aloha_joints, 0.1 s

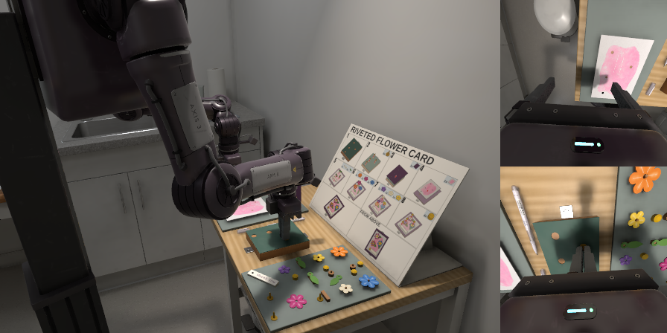R joints 4 11 -17 82 -58 -76 92, 408 -135 43, 0 0 -100, -31 -95 0, 3. L joints 26 25 -38 74 -77 -55 86, 452 173 71, 0 0 -100, -31 -95 0, 110. Torso joints 919. Base. Camera -127 -729 567, 55 75 -37, 79 -61 -6
[0.445, 0.435, -0.660, 1.290, -1.347, -0.953, 1.505, 1.00, 0.078, 0.189, -0.302, 1.423, -1.004, -1.328, 1.598, 0.03, 0.919, 0.000, 0.000, 0.000]

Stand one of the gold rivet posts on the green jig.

[0.446, 0.435, -0.659, 1.289, -1.347, -0.952, 1.505, 1.00, 0.080, 0.188, -0.304, 1.420, -1.002, -1.327, 1.598, 0.13, 0.919, 0.000, 0.000, 0.000]
